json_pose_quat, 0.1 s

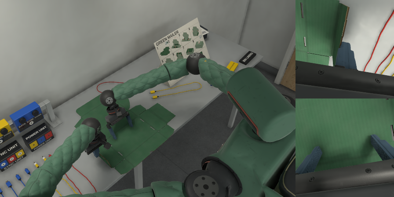R 712 45 18, -47 0 -88, 0 100 0, 110. L 660 260 71, 0 0 -100, 1 100 0, 0. Base. Camera -109 674 1296, 50 -50 -71, -71 -70 0
{"right": {"position": [0.712, 0.045, 0.018], "rotation": [0.241, -0.001, -0.970, 0.000], "gripper": 0.110}, "left": {"position": [0.660, 0.260, 0.071], "rotation": [0.002, 0.005, 1.000, 0.000], "gripper": 0.000}, "base": [0.000, 0.000, 0.000]}

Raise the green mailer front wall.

{"right": {"position": [0.710, 0.045, 0.009], "rotation": [0.240, -0.002, -0.971, 0.000]}, "left": {"position": [0.660, 0.260, 0.070], "rotation": [0.002, 0.006, 1.000, -0.002]}}
